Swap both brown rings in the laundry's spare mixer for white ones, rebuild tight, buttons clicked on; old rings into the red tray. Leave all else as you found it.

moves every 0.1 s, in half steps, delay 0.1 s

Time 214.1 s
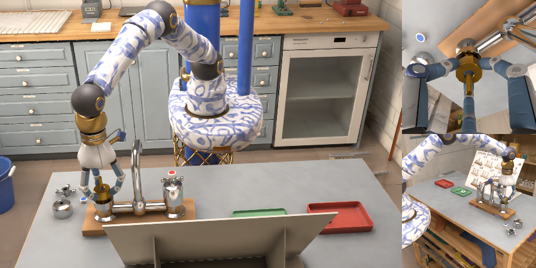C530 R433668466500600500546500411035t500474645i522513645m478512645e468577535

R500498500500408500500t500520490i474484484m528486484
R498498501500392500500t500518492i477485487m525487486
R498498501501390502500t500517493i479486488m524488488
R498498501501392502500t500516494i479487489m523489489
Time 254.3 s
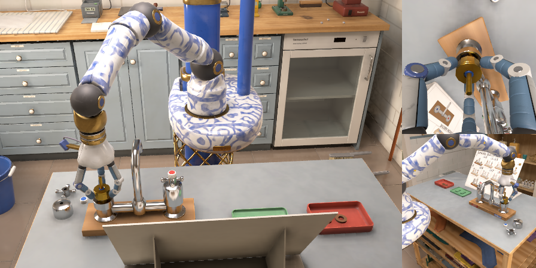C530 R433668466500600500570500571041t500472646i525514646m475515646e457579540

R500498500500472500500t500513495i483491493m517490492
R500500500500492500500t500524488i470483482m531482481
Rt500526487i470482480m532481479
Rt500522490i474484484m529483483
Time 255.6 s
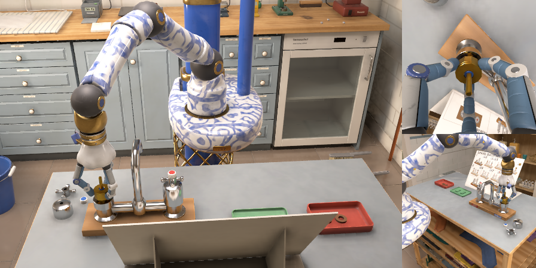C530 R433668467500600500598500518034t500475645i521512645m478513645e460578539

R500498500500592500500
R499498498500592500500
R499498498500594500500i481490490m519487490
R500498500500592500500
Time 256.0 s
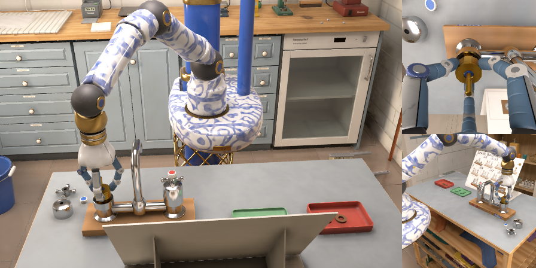C530 R433668466500600500591500458034t500475645i521512645m478513645e464577537

R500500500499584498500t500511496i485493494m514491494
R500500500499552498500t500504499i495497498m505497498
R498498501500510500500t500499500i501500500m500501500
R498500501500462500500t500499500i501500500m499500500
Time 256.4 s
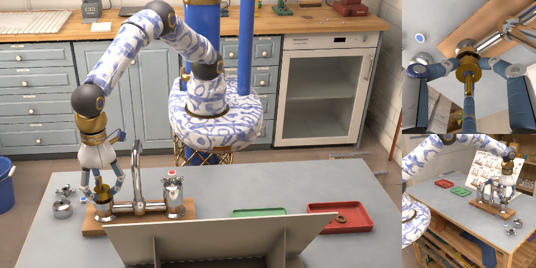C530 R433668466500600500544500410035t500474646i522512645m478514646e468577535

R500500500500426500500t500498500i501500500m499501500
R500500500501410502500
R500500500501408502500
R498500501500408500500
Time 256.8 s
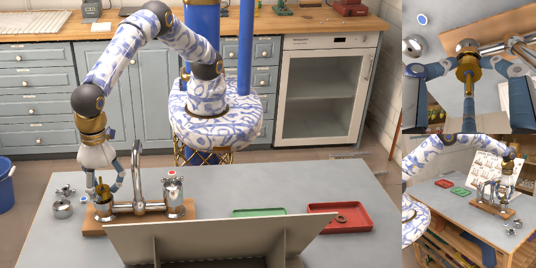C530 R433668466500600500580500440040t500472646i524513646m476515646e465577536

R498498501500408500500
R500498500500408500500
R500500500500408500500i499500499
R498500501498408501500
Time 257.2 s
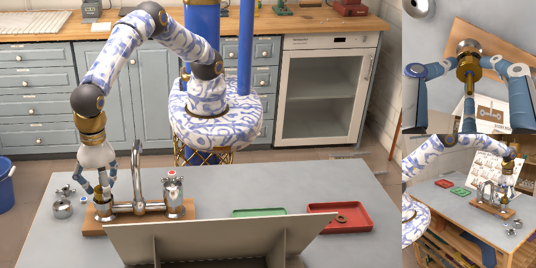C530 R433668466500600500600500506040t500472646i524513646m476515646e461578538

R498500501499408503500
R501500502501408502500
R500500500500414500500t500501501i500500502m498500501
R500498500500444500500t500502500i498499500m504497499
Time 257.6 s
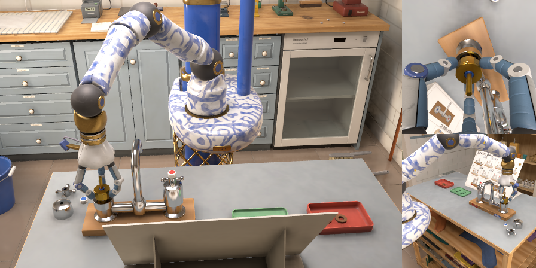C530 R433668466500600500578500563040t500472646i524513645m475515646e457579540

R500500500500476500500t500515494i482490492m519488491
R500500500500500500500t500526487i469482480m533481479
R500500500500522500500t500526487i470483481m532482480
R500498500500560500500t500522490i473485484m528483483
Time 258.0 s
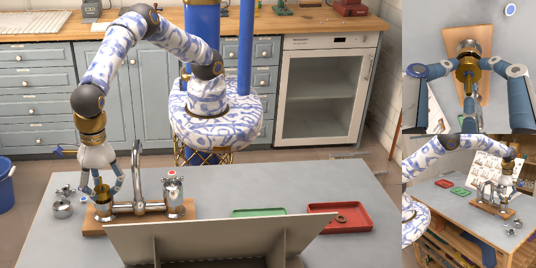C530 R433668466500600500551500586035t500474645i521512645m477513646e456580541

R500498500499592498500t500520491i475487486m525484485
R500498500499606498500t500518492i477488488m523485487
R500498500500608500500t500517493i478489489m522486488
R500498500500610500500t500516493i479489489m521486489
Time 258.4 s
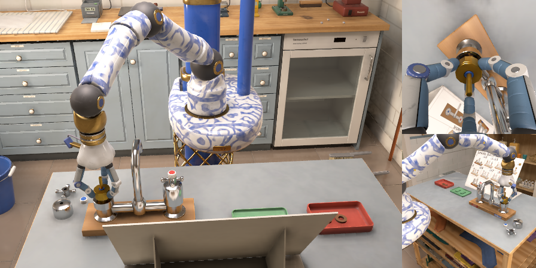C530 R433668466500600500592500540034t500475645i521512645m478514645e459578539

R500498500500610500500t500515494i480489490m520486490
R500498500499608498500i481490490m519487490
R500498500499608498500t500514494i481490491
R499500498500608500500t500514495i482491492m518488491
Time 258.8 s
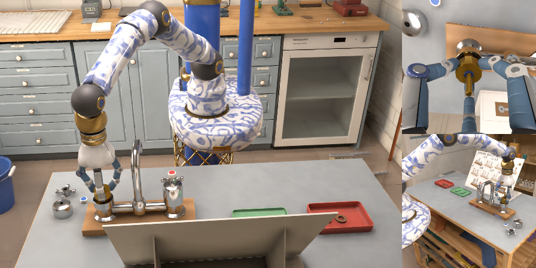C530 R433668466500600500595500468034t500475645i522512645m478514646e464577537

R499500498500602500500t500510496i486493494m514490494
R500498500499560498500t500504499i495498498m505497498
R500500500500510500500t500500499i500501500m499500500
R498500501500456500500t500499500i501501500m499501500
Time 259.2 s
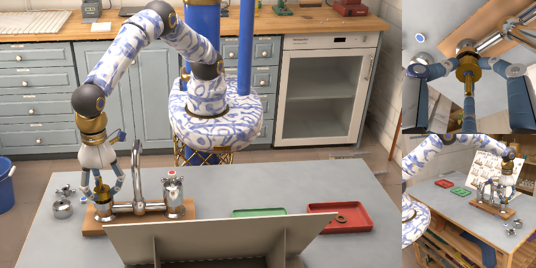C530 R433668466500600500545500410035t500474646i522512645m478514646e468577535

R500500500500412500500t500498500i501501500m498501500
R498500501501394502500
R500500500501390502500
R500500500500390500500
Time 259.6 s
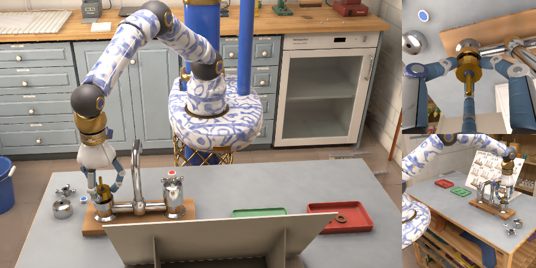C530 R433668466500600500585500447040t500472646i524514646m476515646e465577536

R498498501500392500500
R498498501501392502500i500499499e472506515
R500500500499392503500
R500500500500392500500
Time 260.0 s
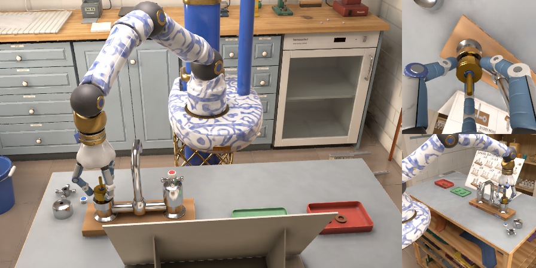C530 R433668466500600500596500527041t500472646i524514646m475515646e459578539

R500500500500400500500t500501501i500501501m501498500
R498500501500434500500t500502500i497499500m504497499
R501500502500472500500t500514495i482491493m519488492
R500500500500500500500t500526487i469482481m532482480
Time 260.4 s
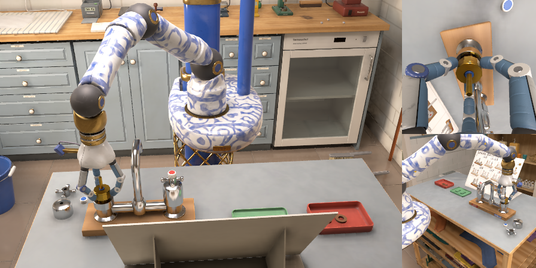C530 R433668466500600500556500583040t500472646i524514646m475514646e455580541

R500500500500522500500t500526486i469483480m534482478
R500498500500558500500t500522489i474485484m529484482
R500498500500592500500t500519492i476487487m525485486
R500498500499604498500t500517493i478488488m523485487
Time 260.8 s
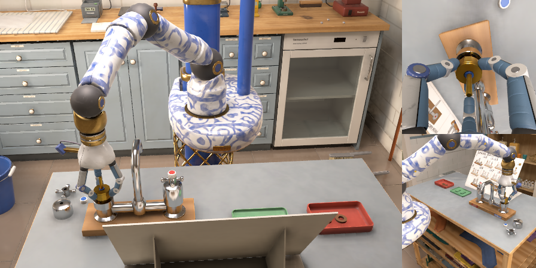C530 R433668466500600500571500571034t500475645i521512645m478513645e456580540

R500498500499606498500t500516493i479489489m522486488
R500498500500606500500t500515494i480490490m521487489
R500498500500608500500m520487489
R500498500500608500500t500514494i481491491m520487490
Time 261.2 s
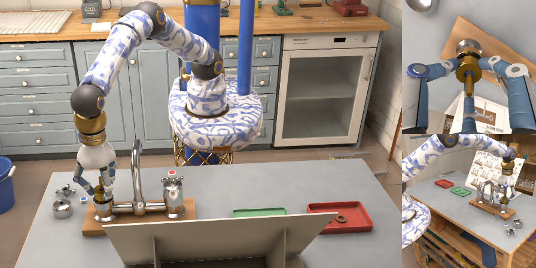C530 R433668466500600500600500497034t500475645i522512645m478513646e461578538

R500498500500606500500i482491491m519488490
R500498500499606498500t500514495
R500500500499600498500t500510496i486493494m514491493
R500500500500560500500t500503499i495498498m505497498
